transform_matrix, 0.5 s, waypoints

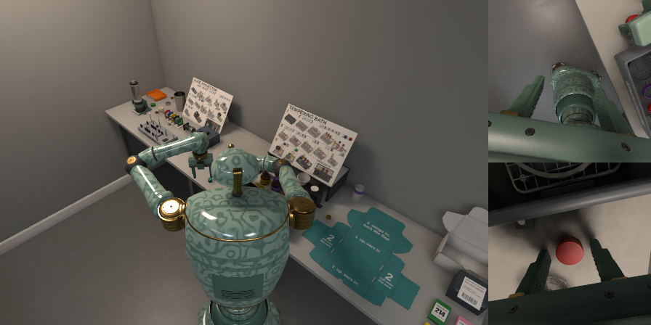R 551 27 817, 0 0 -100, -73 68 0, 55. L 418 169 1028, 1 -1 -100, 4 -100 1, 68. Base. Camera -623 -8 2008, 76 -2 -65, -2 -100 0
right matrix: -0.683 -0.730 -0.001 0.551 -0.730 0.683 0.002 0.027 -0.001 0.002 -1.000 0.817; gripper: 0.055
left matrix: 0.999 0.045 0.007 0.418 0.045 -0.999 -0.006 0.169 0.007 0.007 -1.000 1.028; gripper: 0.068
base: 0.000 0.000 0.000

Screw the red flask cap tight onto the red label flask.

right matrix: -0.683 -0.730 0.002 0.551 -0.730 0.683 0.003 0.027 -0.003 0.001 -1.000 0.815; gripper: 0.031
left matrix: 0.999 0.045 0.007 0.419 0.045 -0.999 -0.006 0.169 0.007 0.007 -1.000 1.028
